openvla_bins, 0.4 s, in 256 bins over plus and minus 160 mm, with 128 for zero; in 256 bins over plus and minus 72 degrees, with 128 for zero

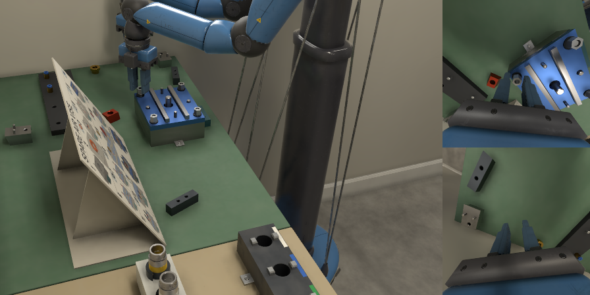R -275 -306 1731, -4 82 58, -53 47 -71, 27. L -227 -170 1538, -4 82 57, 90 28 -33, 27. Base. Camera 1711, 4 -82 -58

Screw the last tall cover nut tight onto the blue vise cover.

128 128 128 128 128 128 74 128 128 128 132 59 79 19 128 128 128
